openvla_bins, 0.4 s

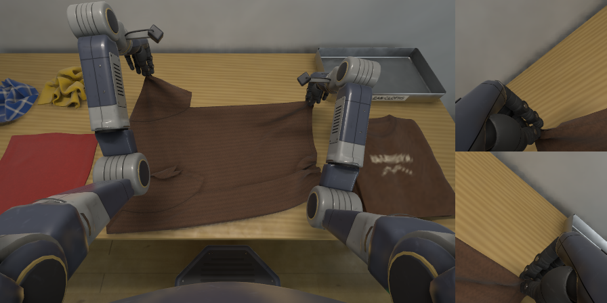R 268 -164 727, 0 50 87, 0 -87 50, 0, tips 15 41 125, 22 52 126, 3 49 125, -13 47 122, -27 49 110. L -236 -237 659, 0 50 86, -1 86 -50, 0, tips 15 -45 124, 23 -55 127, 5 -40 122, -12 -47 121, -28 -49 110. Base. Head 0 60. Camera 1448, 0 -49 -87

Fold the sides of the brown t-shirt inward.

128 123 145 128 128 128 0 128 128 128 128 128 128 128 128 128 128 128 128 128 128 128 126 119 174 128 128 128 0 128 128 128 128 128 128 128 128 128 128 128 128 128 128 128 128 128 128 128 128
